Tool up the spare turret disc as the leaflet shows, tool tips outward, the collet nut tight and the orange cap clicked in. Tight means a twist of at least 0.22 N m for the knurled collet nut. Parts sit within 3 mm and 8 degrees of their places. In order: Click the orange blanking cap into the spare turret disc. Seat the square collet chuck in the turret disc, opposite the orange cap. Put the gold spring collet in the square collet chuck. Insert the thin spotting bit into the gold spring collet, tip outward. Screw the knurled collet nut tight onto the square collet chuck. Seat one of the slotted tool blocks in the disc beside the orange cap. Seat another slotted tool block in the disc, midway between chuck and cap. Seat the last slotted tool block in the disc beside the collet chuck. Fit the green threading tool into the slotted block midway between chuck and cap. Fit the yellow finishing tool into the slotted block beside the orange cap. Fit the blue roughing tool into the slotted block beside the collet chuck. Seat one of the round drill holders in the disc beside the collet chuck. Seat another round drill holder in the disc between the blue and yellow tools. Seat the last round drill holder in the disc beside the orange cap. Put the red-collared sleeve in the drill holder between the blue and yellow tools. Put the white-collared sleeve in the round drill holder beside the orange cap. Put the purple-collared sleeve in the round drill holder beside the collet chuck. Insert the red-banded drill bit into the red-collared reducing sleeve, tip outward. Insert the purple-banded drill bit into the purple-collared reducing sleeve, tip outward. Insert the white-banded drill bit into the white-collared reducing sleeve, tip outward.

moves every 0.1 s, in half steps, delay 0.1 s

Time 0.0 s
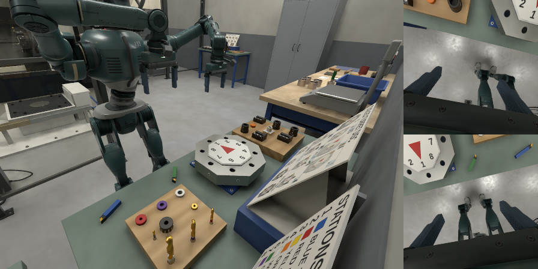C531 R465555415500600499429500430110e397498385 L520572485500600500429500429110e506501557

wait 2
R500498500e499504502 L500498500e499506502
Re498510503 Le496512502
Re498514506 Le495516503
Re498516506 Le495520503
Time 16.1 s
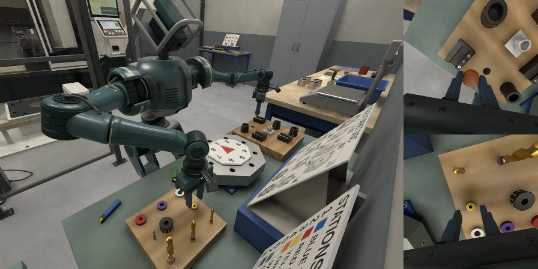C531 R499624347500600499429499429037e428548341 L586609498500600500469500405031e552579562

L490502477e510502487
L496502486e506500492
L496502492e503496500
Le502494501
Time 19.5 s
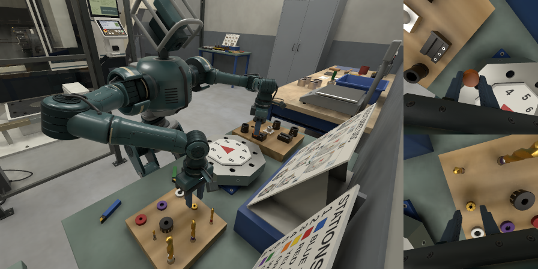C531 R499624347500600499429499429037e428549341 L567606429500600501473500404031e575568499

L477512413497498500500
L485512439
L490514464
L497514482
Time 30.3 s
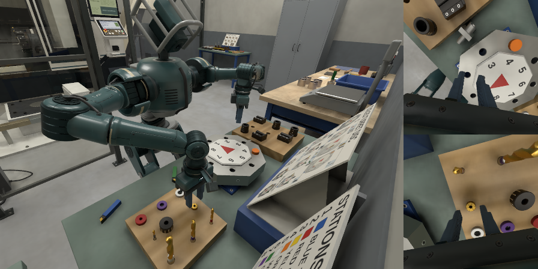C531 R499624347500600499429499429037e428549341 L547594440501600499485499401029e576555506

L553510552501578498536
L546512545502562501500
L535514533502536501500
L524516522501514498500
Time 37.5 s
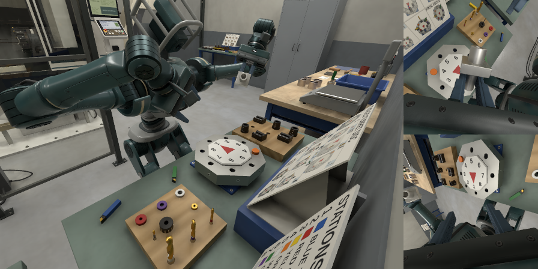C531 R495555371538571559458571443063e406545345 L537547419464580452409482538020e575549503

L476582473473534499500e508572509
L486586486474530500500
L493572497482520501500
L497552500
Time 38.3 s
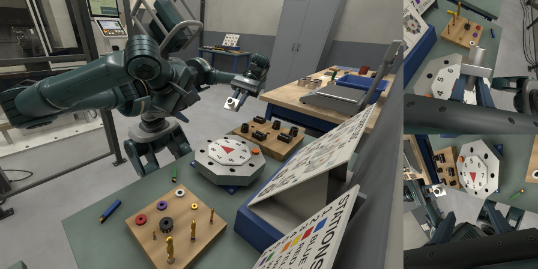C531 R495555371538571559458571443063e406545345 L533569415453571448420492560020e576566507

hold
hold
R510486510
R523474523
R549476547
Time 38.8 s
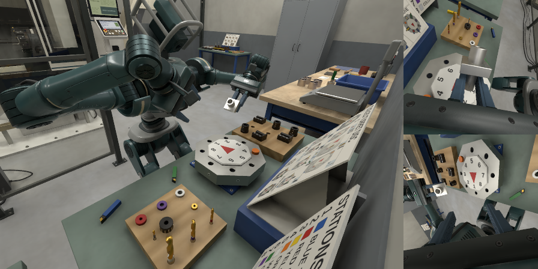C531 R496554372538571559458571443063e407545345 L533570414454571448420492560020e576567507

R572488567e561462495
R586500581503498500500e575460496 L502498501497500500500
R588506586e582464499
R580510576e577472503
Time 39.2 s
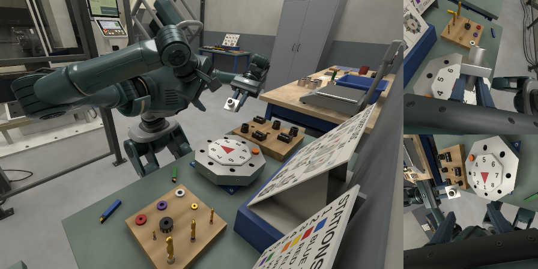C531 R510551385538571560458571443063e419537344 L533570414454571447420492560020e576567507

R565512562e565478506
R546514542e545488505
R528514525e524496502
R514512511e510500500
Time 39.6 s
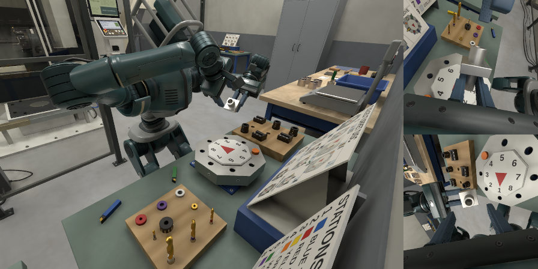C531 R524553399538570560458571443063e434532345 L533570415454571447420493560020e576567508

R505508504501500498500
R502506501
hold
R499500502
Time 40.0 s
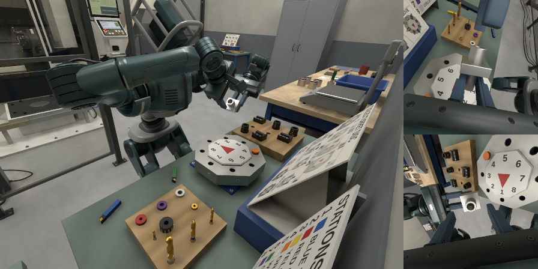C531 R526555401538570561459572444063e435533345 L533570414454571447420493560020e576567508

hold
R500500500
R505510509
R511520522499500502500
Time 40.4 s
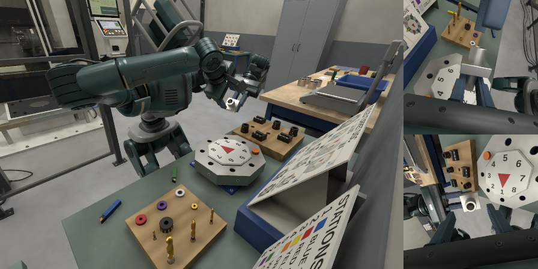C531 R526555401538570561459572444063e435533345 L533570414454571447420493560020e576567508

R514524524
R514524521
R511524519
R511522519
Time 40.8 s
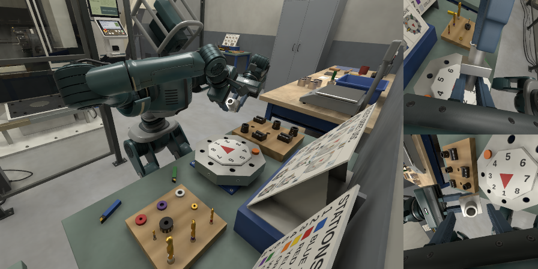C531 R528560405538570560458571443063e439533346 L533570415454571447420493560020e576567508

R511522519
R511520519
R508514512
R505508507
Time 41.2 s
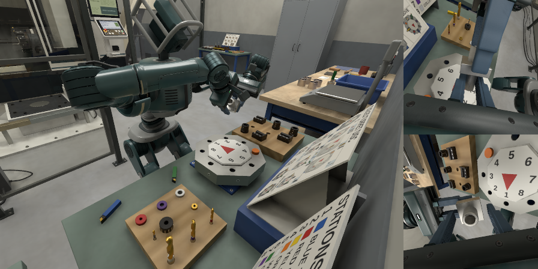C531 R531565409538570560458571443063e442533346 L533570414454571447420493560020e576567508

hold
hold
hold
R500500500500500500460
R500500500500500500460
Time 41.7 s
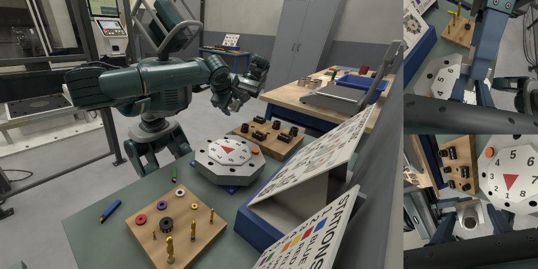C531 R531566410538570560458571443063e443534346 L533570414454571447420493560020e576567508

R499500502500500500460
R499498502500500500460
R500500500500500500490
R500500500500500500490
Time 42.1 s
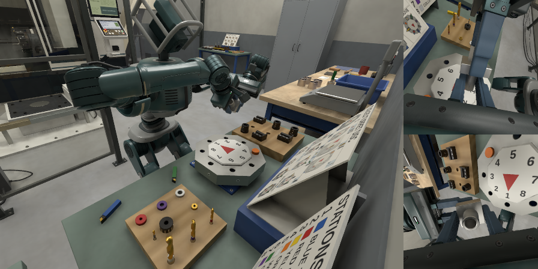C531 R531566410538570560458571443046e443533346 L533570415454571447420493560020e576567508

R500500500500500500490
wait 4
L500498500500500500517
hold
hold
hold
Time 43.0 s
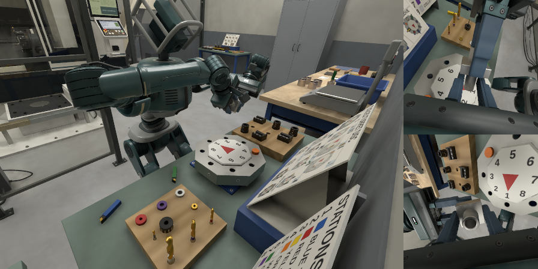C531 R531566410538570560458571443046e443534346 L533569414454571447420493560029e576567507

hold
hold
L505494507
L513480516
L521466525
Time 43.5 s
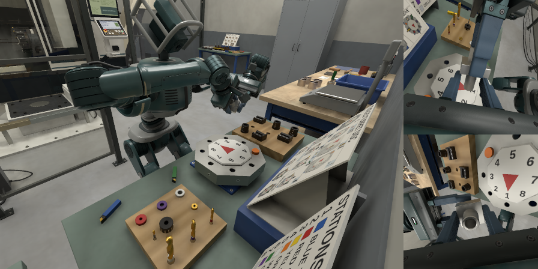C531 R531566410538570560458571443046e443533346 L534569415454571447420492560037e576567508

L528458530
L529456531
L528458530
L528466530507496501500
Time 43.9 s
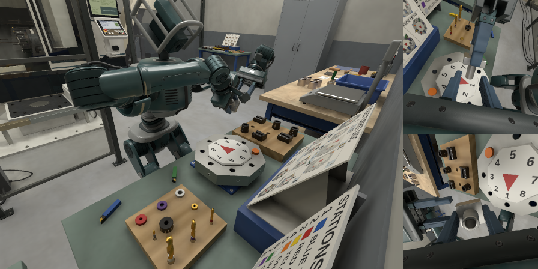C531 R532566410538570560458571443046e443533346 L539561421454571447420493560037e576563512

L530476537516488502500
L540494552529474502500e497472536
L555520575546456503500e493470556
L568536591556444504500e490474564
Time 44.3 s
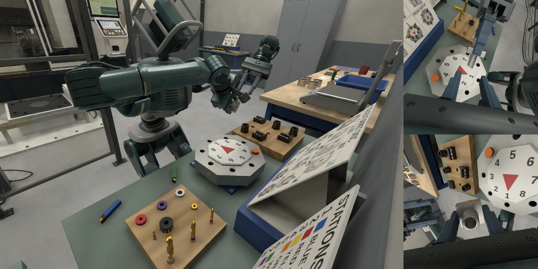C531 R532566410538570560458571443046e443534346 L546556430458576451415485550037e576559517

L573544597558436501500
L575548598555430495500
L575548601553428491500
L575546601548426487500
